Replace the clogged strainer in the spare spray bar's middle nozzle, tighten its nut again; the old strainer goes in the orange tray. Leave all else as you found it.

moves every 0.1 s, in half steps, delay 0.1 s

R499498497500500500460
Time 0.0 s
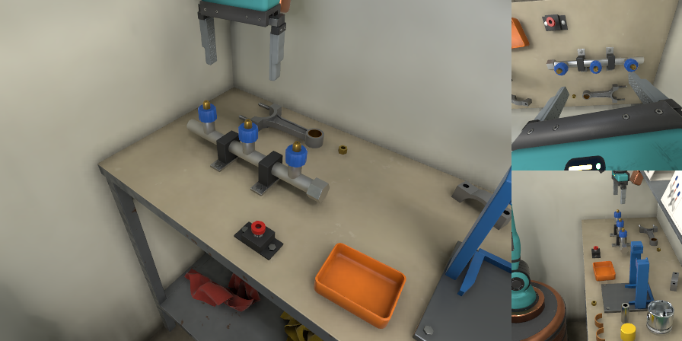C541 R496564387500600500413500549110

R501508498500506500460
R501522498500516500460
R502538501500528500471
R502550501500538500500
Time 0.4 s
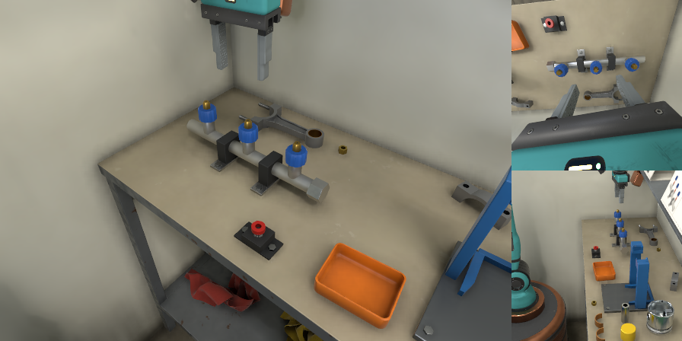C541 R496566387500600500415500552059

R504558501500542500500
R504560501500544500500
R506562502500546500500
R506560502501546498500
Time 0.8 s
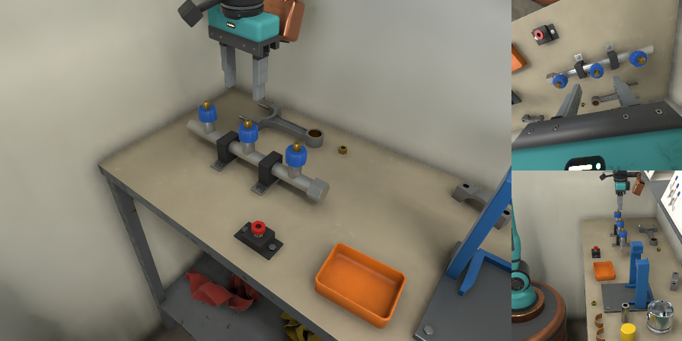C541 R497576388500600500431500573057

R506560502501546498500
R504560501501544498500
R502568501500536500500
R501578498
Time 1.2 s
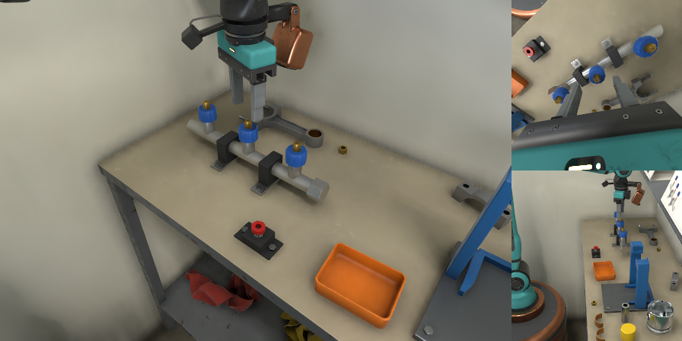C541 R498587388500600500451500587057

R501576498
R499558497
R499534497
hold
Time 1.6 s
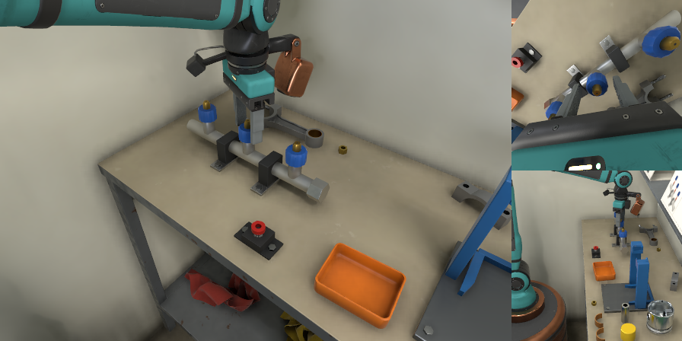C541 R498597388500600499455500589057

hold
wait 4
R498494499
hold
hold
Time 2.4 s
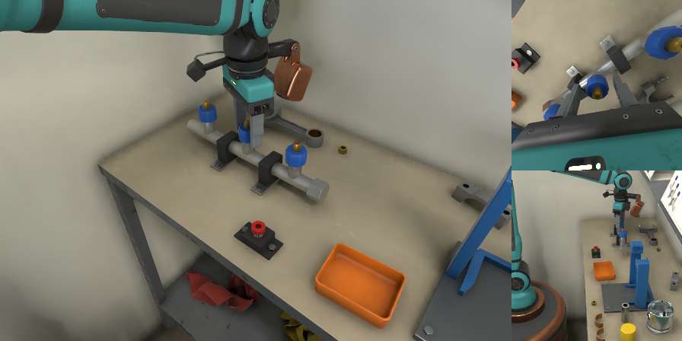C541 R498598388500600500455500589057

R499498497
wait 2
R499498497500500500460
R499498497500500500460
R499498497500500500460
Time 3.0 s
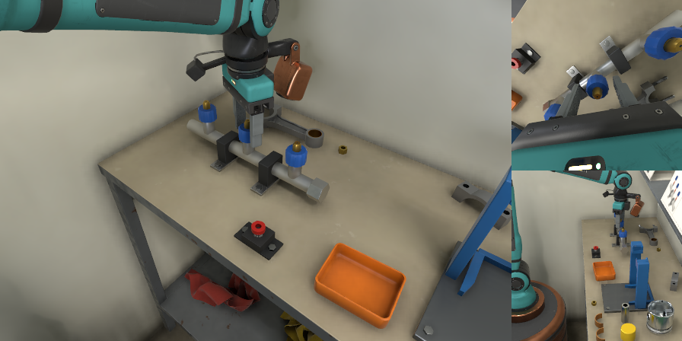C541 R498598388500600500455500589049

R501498498500500500464
hold
hold
R501496498500486500500
R501494498500468500500
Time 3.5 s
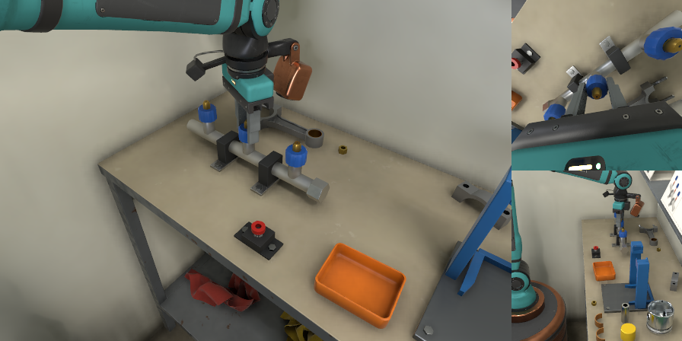C541 R498598388500600500455500589036

R501494498502430501500
R499492497502398501500
R499494497500374500500
R499494497500364500500
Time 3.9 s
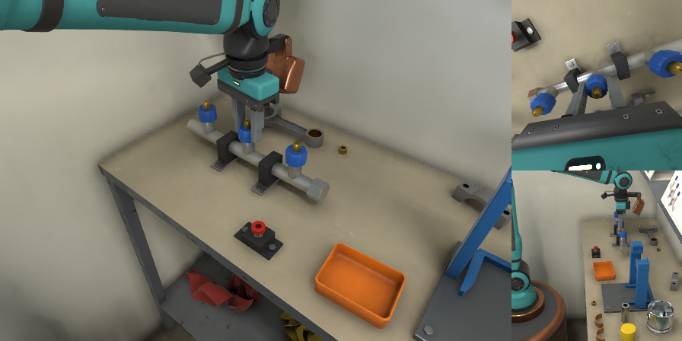C541 R498598389500600500425500566035

R499494497502362501500
R499494497502360501500
R499494497502360501500
R499494497500360500500
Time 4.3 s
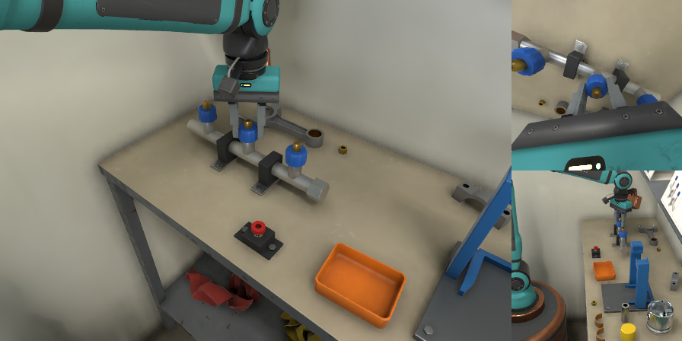C541 R498598389500600500401500486035

R499494497500362500500
R499494497500362500500
R499494497500362500500
R499494497500362500500
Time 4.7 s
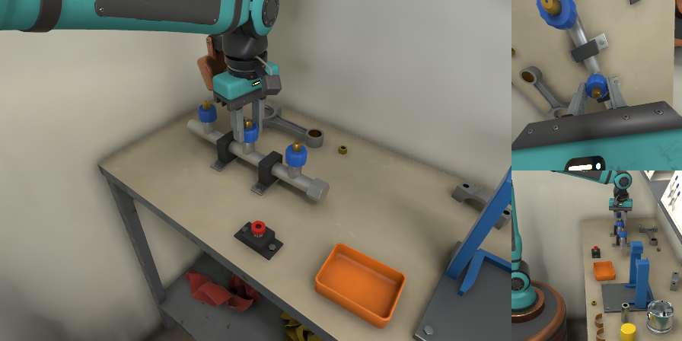C541 R498598389500600500439500421035

R499494497500362500500
R499494497500362500500
R499494497500360500500
R499494497500364500500
